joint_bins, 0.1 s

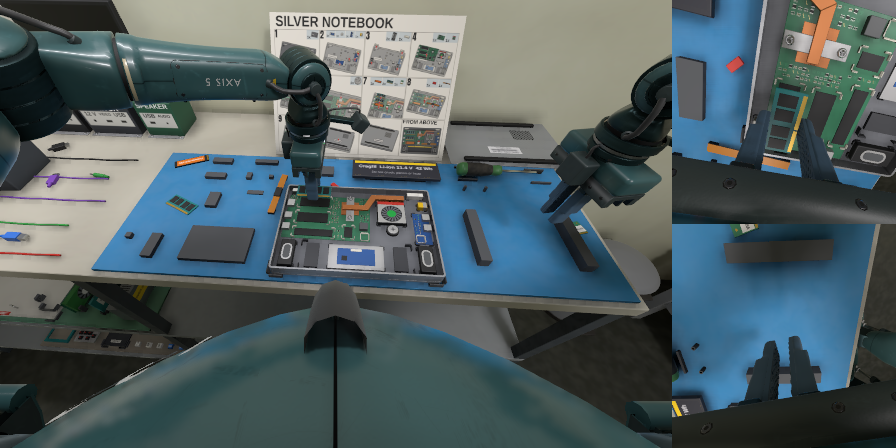R joints 88 76 -85 112 -89 92 119, 401 -363 101, 1 1 -100, -99 -13 -1, 12. L joints 99 16 -106 83 -80 78 -30, 497 43 65, 0 0 -100, -100 7 0, 29. Torso joints 369. Base. Head 0 52. Camera 105 0 441, 62 0 -78, 0 -100 0

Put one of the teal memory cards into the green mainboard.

128 128 128 128 128 128 128 27 125 128 127 128 126 125 127 40 128 128 128 128 128 128
